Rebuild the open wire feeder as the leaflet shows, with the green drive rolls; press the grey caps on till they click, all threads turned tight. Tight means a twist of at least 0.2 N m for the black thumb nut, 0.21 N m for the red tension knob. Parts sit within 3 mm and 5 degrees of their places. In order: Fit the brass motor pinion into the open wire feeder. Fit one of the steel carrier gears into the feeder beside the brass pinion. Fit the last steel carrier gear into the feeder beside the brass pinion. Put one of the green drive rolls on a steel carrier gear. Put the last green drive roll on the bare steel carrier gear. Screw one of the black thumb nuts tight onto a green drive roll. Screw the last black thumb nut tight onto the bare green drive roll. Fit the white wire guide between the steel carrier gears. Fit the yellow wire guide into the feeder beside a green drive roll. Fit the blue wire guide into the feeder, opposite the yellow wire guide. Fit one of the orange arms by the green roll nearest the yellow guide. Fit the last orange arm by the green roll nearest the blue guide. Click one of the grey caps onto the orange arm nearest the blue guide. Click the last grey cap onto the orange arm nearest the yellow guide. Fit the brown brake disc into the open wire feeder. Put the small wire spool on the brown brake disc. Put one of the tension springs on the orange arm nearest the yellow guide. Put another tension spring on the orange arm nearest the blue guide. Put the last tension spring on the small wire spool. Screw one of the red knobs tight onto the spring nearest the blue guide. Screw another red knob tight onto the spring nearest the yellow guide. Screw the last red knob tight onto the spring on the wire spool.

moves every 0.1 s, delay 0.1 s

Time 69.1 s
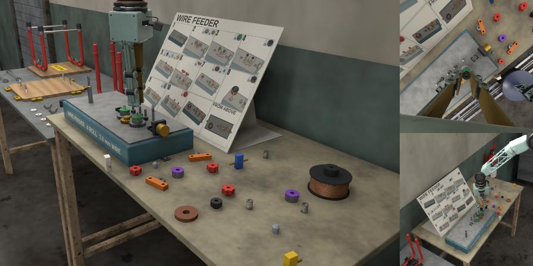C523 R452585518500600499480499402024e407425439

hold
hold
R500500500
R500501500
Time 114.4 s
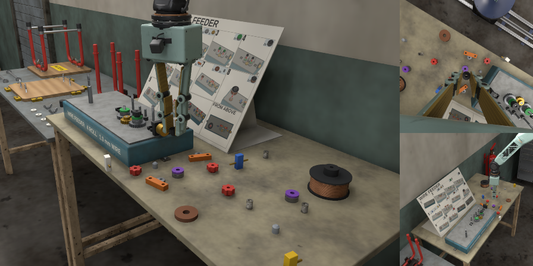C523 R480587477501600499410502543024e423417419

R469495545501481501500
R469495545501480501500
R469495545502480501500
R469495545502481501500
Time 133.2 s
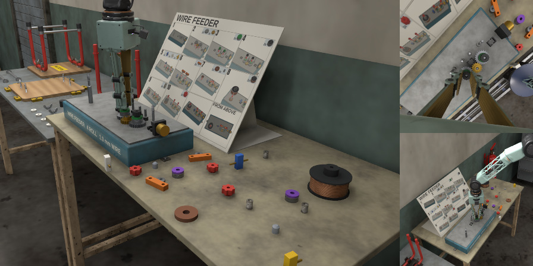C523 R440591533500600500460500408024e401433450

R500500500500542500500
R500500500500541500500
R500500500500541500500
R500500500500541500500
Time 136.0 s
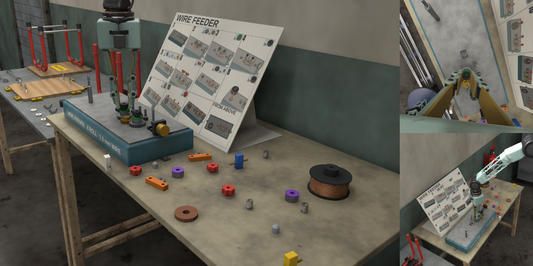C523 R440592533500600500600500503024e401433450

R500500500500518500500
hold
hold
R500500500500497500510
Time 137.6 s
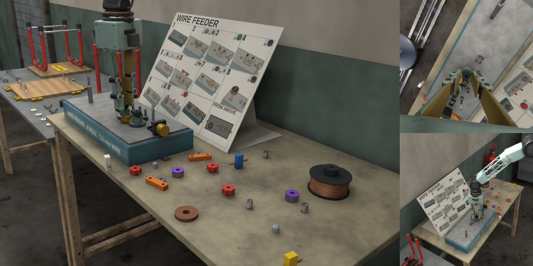C523 R440592533500600500533500594034e401433450

R500500500500459500500
R500500500500459500500
R500499500500459500500
R500500500500459500500
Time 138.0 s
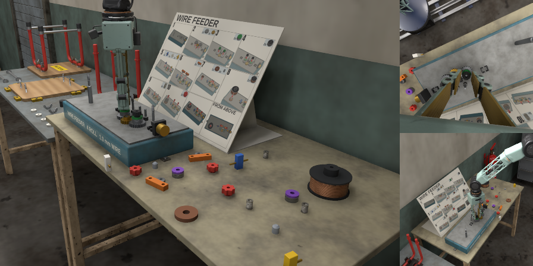C523 R440591533500600500473500596034e401433450

R500501500500459500500
R500500500500459500500
R500500500500459500500
R500500500500459500500
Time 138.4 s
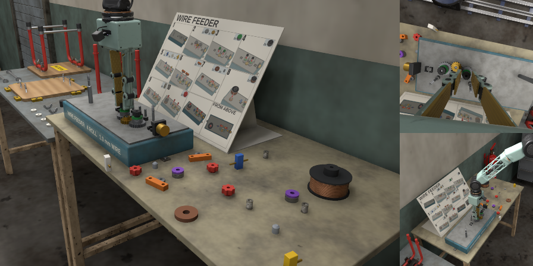C523 R440591533500600500423500564034e401433450

R500500500500459500500
R500500500500459500500
R500500500500459500500
R500500500500459500500
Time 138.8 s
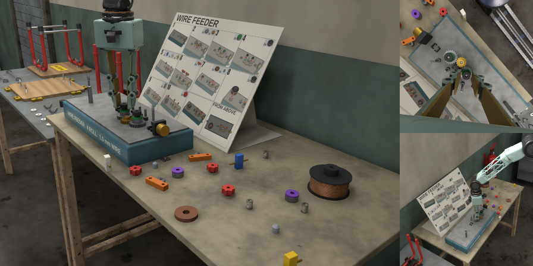C523 R440591533500600500400500508034e401433450

R500500500500459500500
R500500500500459500500
R500500500500459500500
R500500500500459500500
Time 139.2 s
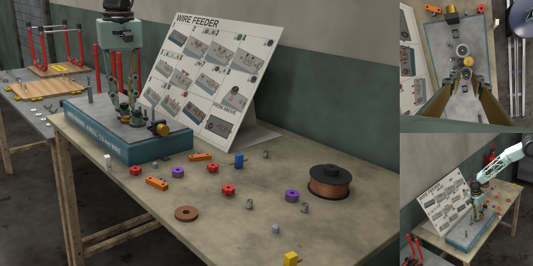C523 R440592533500600500414500449034e401433450

R500500500500459500500
R500500500500459500500
R500500500500459500500
R500500500500459500500
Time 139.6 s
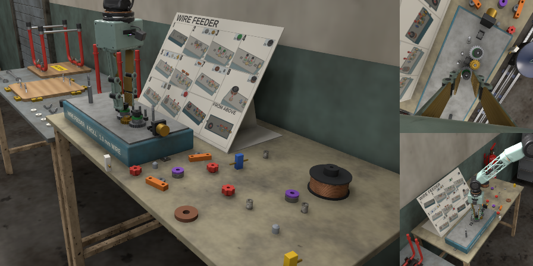C523 R440591533500600500459500409034e401433450

R500500500500459500500
R500500500500459500500
R500500500500459500500
R500500500500459500500
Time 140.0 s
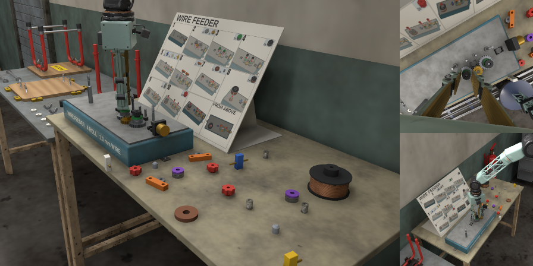C523 R440592533500600500526500403034e401433450

R500500500500459500500
R500500500500459500500
R500500500500465500466
hold
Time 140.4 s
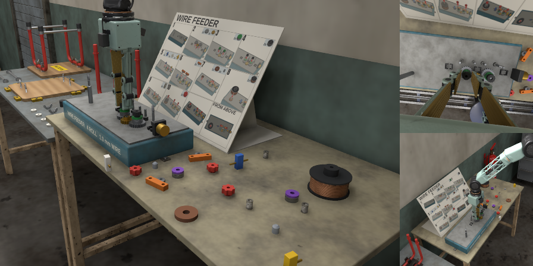C523 R440592533500600500571500429034e401433450

R500500500500503500500
R500500500500523500500
R500500500500536500500
R500500500500542500500
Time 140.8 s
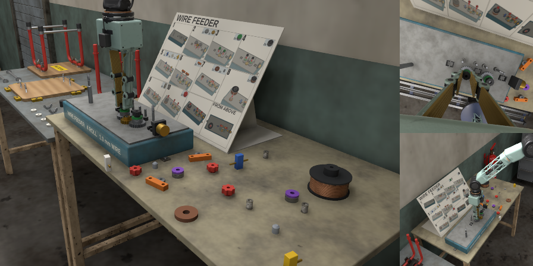C523 R440592533500600500562500422024e401433450

R500500500500542500500
R500500500500541500500
R500500500500541500500
R500500500500542500500
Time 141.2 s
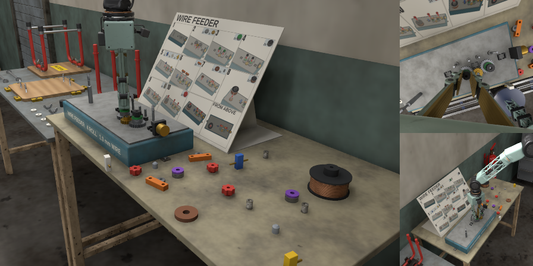C523 R440592533500600500505500400024e401433450

R500500500500541500500
R500500500500541500500
R500500500500541500500
R500500500500541499500
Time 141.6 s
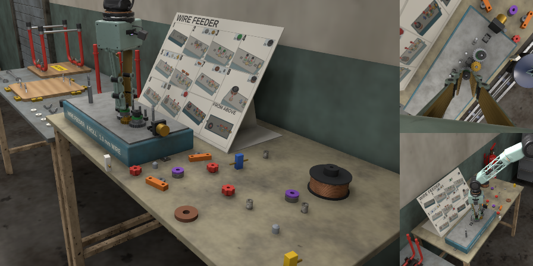C523 R440592533500600500447500415024e401433450

R500500500500541499500
R500500500500541500500
R500500500500541500500
R500500500500541500500
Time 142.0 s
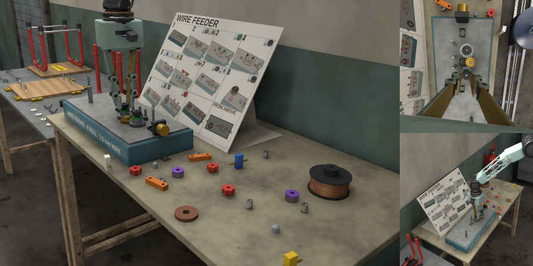C523 R440592533500600500408500461024e401433450

R500500500500542500500
R500500500500542500500
R500500500500541500500
R500500500500541500500
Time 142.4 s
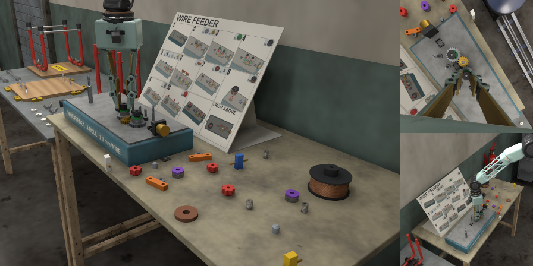C523 R440592533500600500402500522024e401433450

R500500500500541500500
R500500500500541500500
R500500500500541500500
R500500500500541500500
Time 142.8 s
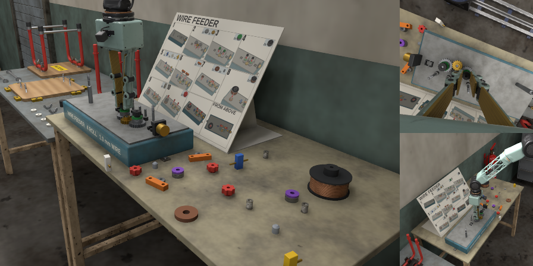C523 R440592533500600500432500573024e401433450

R500500500500541500500
R500500500500541500500
R500500500500541500500
R500500500500541500500
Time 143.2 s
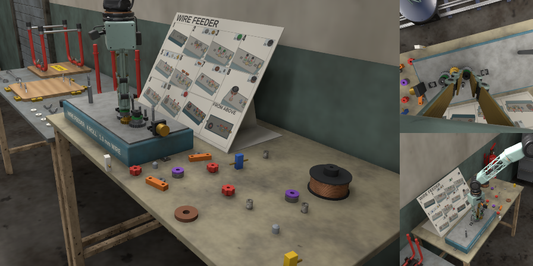C523 R440592533500600500494500600024e401433450

R500500500500541500500
R500500500500541500500
R500500500500541500500
R500500500500542500500
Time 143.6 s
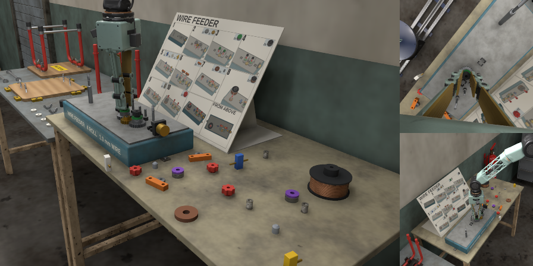C523 R440592533500600500552500585024e401433450

R500500500500542500500
R500500500500541500500
R500500500500541500500
R500500500500541500500
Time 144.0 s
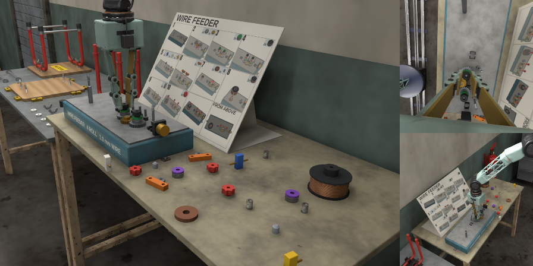C523 R440592533500600500589500546024e401433450

R500500500500541500500
R500500500500541500500
R500500500500533500500
R500500500500518500500
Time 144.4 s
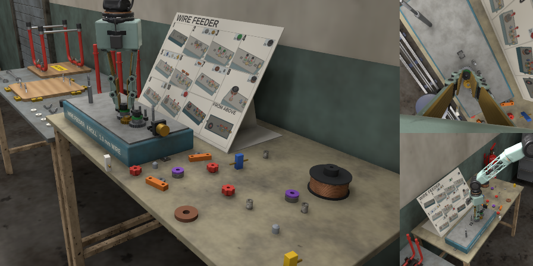C523 R440592533500600500599500488024e401433450

hold
hold
R500500500500497500510
R500500500500491500500
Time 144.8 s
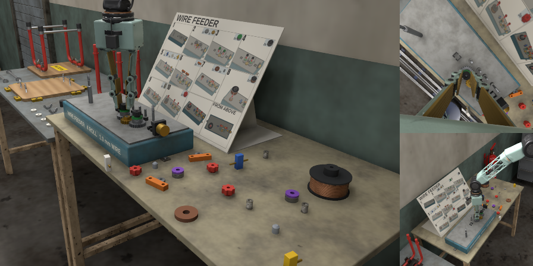C523 R440592533500600500598500479024e401433450

R500500500500478500500
R500500500500466500500
R500500500500460500500
R500500500500459500500
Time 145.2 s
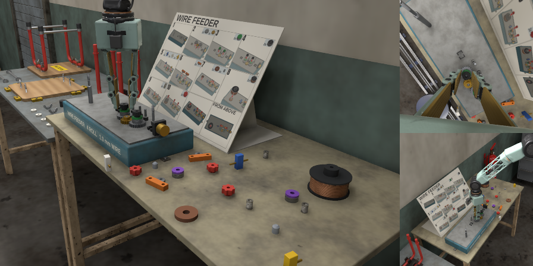C523 R440592533500600500599500516034e401433450

R500500500500459500500
R500500500500459500500
R500500500500459500500
R500500500500459500500
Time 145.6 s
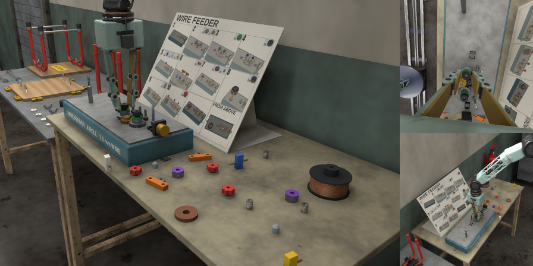C523 R440592533500600500572500570034e401433450

R500500500500459500500
R500500500500458500500
R500500500500459500500
R500500500500459500500
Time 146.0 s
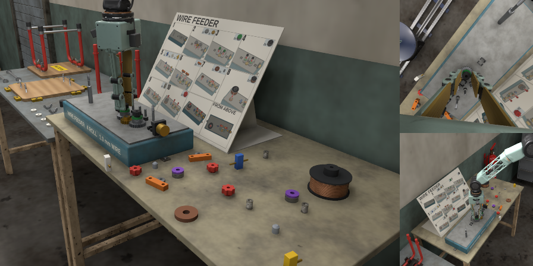C523 R440592533500600500518500598034e401433450

R500500500500459500500
R500500500500459500500
R500500500500459500500
R500500500500459500500
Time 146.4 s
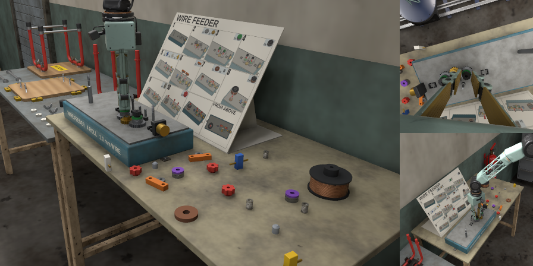C523 R440592533500600500459500591034e401433450

R500500500500459500500
R500500500500459500500
R500500500500459500500
R500500500500459500500
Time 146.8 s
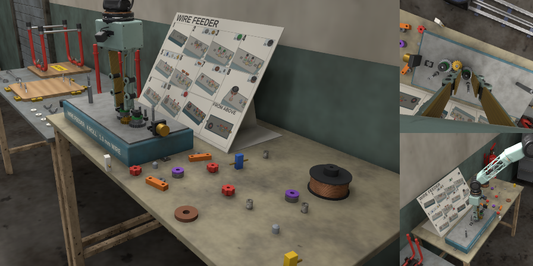C523 R440592533500600500414500551034e401433450

R500500500500459500500
R500500500500459500500
R500500500500459500500
R500500500500459500500
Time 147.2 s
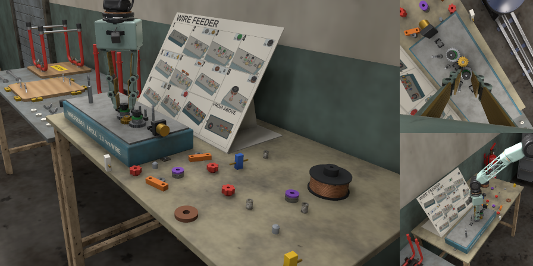C523 R440592533500600500400500492034e401433450

R500500500500459500500
R500500500500459500500
R500500501500459500500
R500500501500459500500
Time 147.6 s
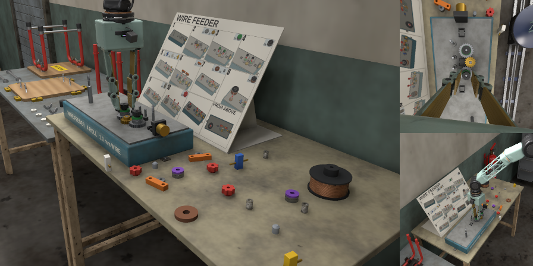C523 R440592533500600500423500437034e401433450

R500500500500459500500
R500499499500459500500
R500499500501459500500
R500500500501459500500
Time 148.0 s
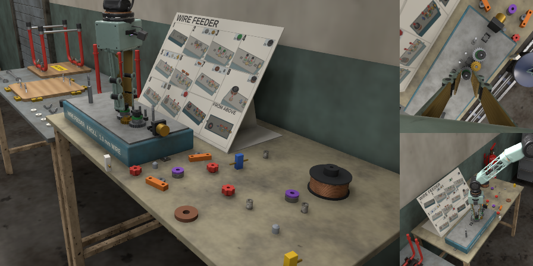C523 R440592533500600500473500404034e401433450

R500500500500459500500
R500500500500459500500
R500500500500459500500
R500500500500459500500
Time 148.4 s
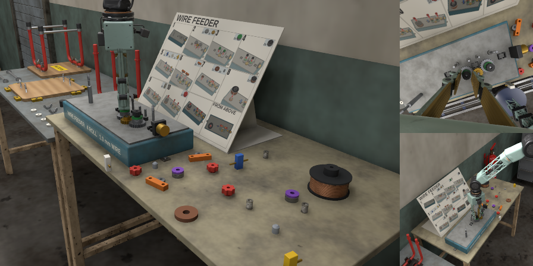C523 R440592533500600500533500406034e401433450

R500500500500459500500
R500500500500465500466
hold
R500500500500503500500
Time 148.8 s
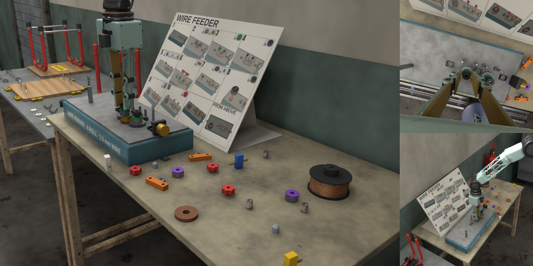C523 R440592533500600500577500437030e401433450

R500500500500523500500
R500500500500536500500
R500500500500541500500
R500500500500542500500
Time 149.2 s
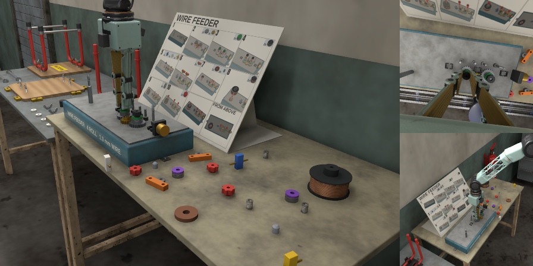C523 R440592533500600500549500413024e401433450

R500500500500541500500
R500500500500541500500
R500500500500541500500
R500500500500541500500
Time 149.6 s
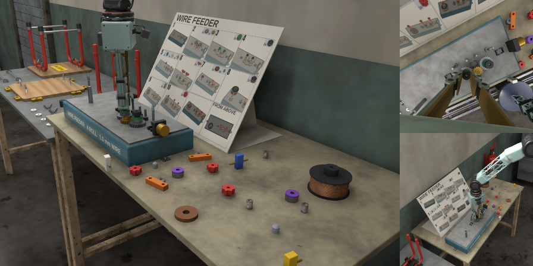C523 R440592533500600500490500400024e401433450

R500500500500540500500
R500500500500541500500
R500500500500541500500
R500500500500541500500
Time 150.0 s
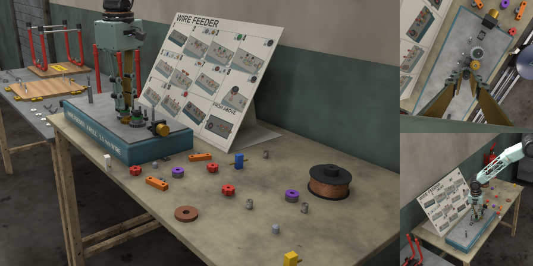C523 R440592533500600500435500424024e401433450

R500500500500540500500
R500500500500540500500
R500500500500541500500
R500500500500541500500
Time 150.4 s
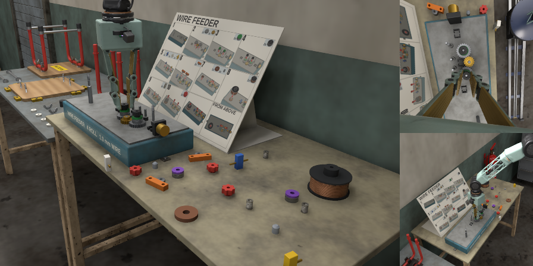C523 R440592533500600500402500481024e401433450

R500500500500541500500
R500500500500541500500
R500500500500541500500
R500500500500540500500
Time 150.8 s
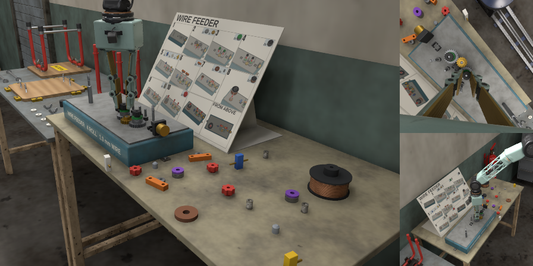C523 R440592533500600500406500534024e401433450

R500500500500540500500
R500500500500541500500
R500500500500541500500
R500500500500541500500
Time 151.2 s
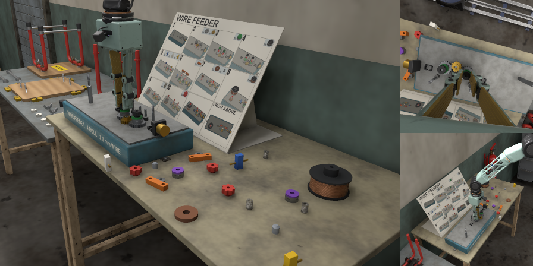C523 R440592533500600500442500581024e401433450

R500500500500541500500
R500500500500541500500
R500500500500540500500
R500500500500541500500
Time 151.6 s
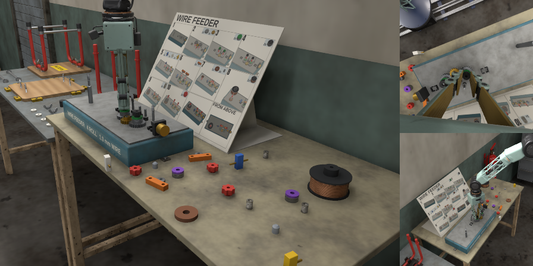C523 R440592533500600500498500600024e401433450

R500500500500541500500
R500500500500541500500
R500500500500542500500
R500500500500542500500
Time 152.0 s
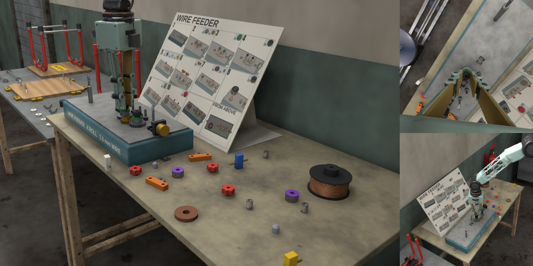C523 R440592533500600500554500584024e401433450

R500500500500542500500
R500500500500542500500
R500500500500543500500
R500500500500541500500
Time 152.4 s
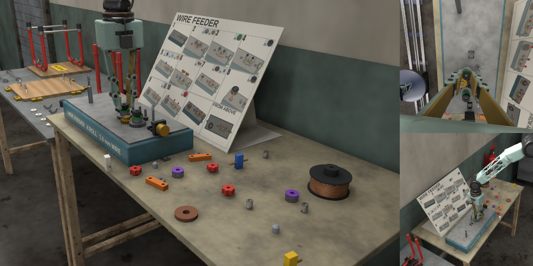C523 R440592533500600500592500538025e401433450

R500500500500528500500
R500500500500513500500
hold
hold
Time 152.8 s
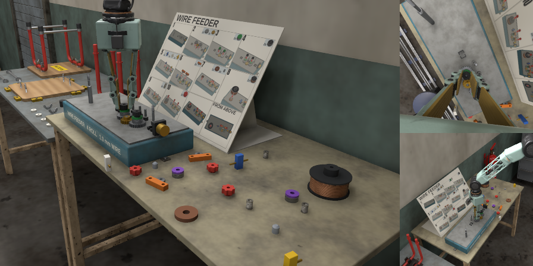C523 R440592533500600500600500507025e401433450

hold
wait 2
R500500500500514500500
R500500500500524500500
R500500500500519500500
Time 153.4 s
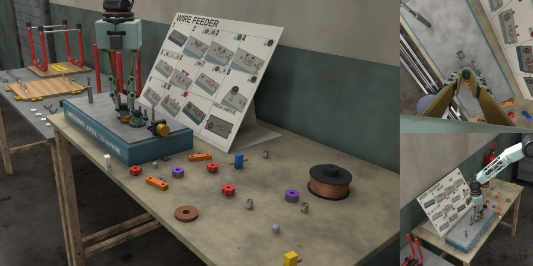C523 R440592533500600500600500490025e401433450

R500500500500508500500
hold
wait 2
R500500500500500500514
hold
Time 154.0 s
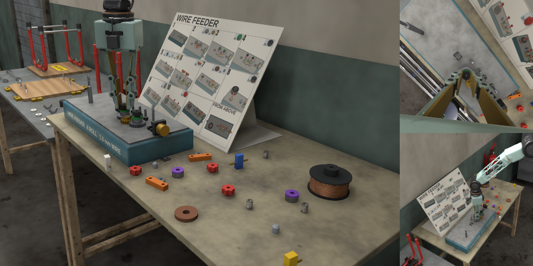C523 R440592533500600500599500483024e401433450

hold
hold
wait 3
R500499500
R500495500
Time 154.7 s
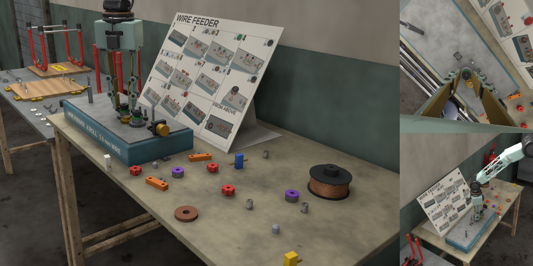C523 R440592533500600500599500483039e401433450

R500489500
R498481495500498500500
R496475486500495500500
R493478471500491500500
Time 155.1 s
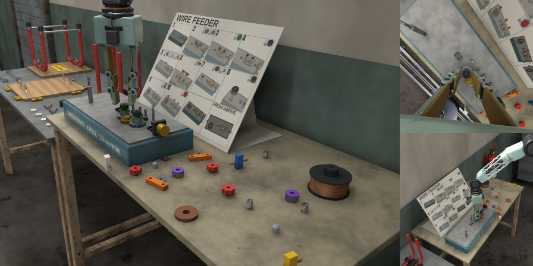C523 R439586532500600500599500486039e399428446

R491490457500486500500
R491505448499482500500
R493515445499481501500
R496519445498482501486
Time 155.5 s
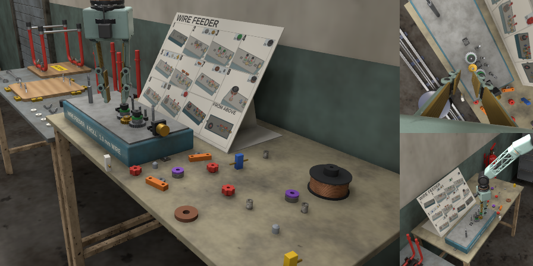C523 R436584513501600501600499507039e398417435

R499520446498482501500
R500521448498482501500
R502522451498483501500
R504522457498486500500
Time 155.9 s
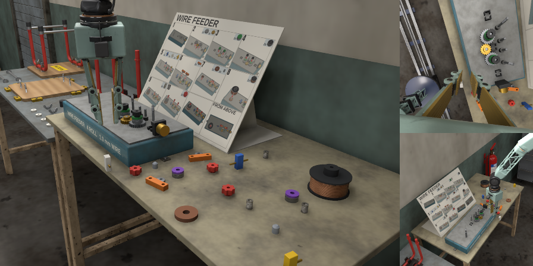C523 R436593491500600502594499533025e402413428

R504521467498490500500
R503518479498493500500
R502514490
R500508496
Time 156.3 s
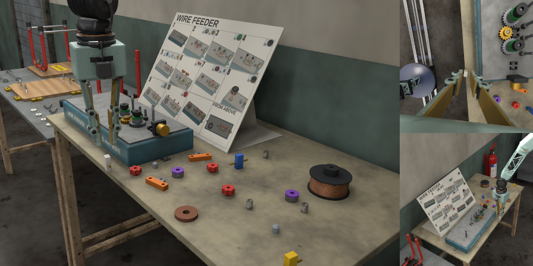C523 R438601479500600501589500546025e407415428

R500503499499499500500
hold
hold
hold
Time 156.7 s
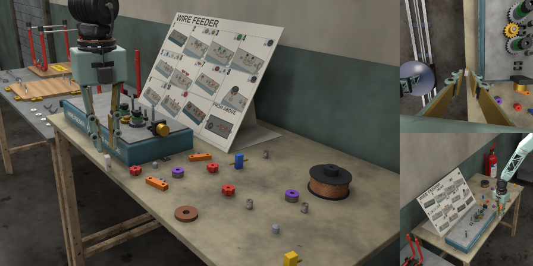C523 R438602478500600500588500547025e407415429

R500505500
R500511500
R500518500
R500520500
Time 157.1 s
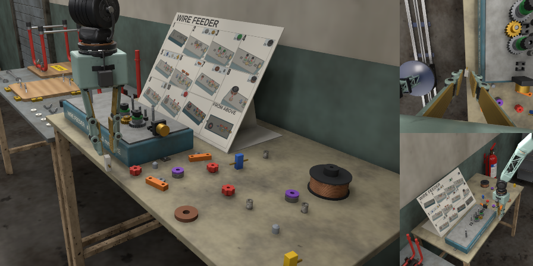C523 R438607478500600500588500547025e409418431

R500517500
R500511500
hold
R500501500
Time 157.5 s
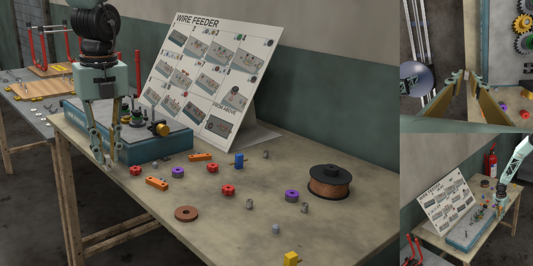C523 R438612478500600500588501547025e410422434

hold
hold
R500500500500500500476
hold
hold
